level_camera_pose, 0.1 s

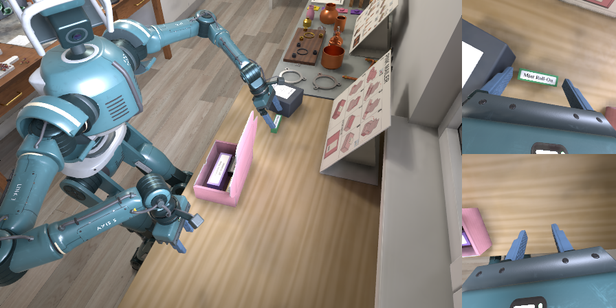R -159 736 376, 16 99 -3, -23 1 -97, 50. L 135 813 932, 47 87 -16, -33 0 -94, 101. Base. Camera 862, -4 74 67, 100 5 0
R460684344516599497477501403050 L534703483547587484467500406101 B500500500

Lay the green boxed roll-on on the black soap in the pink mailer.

L535710482547587484467500405101
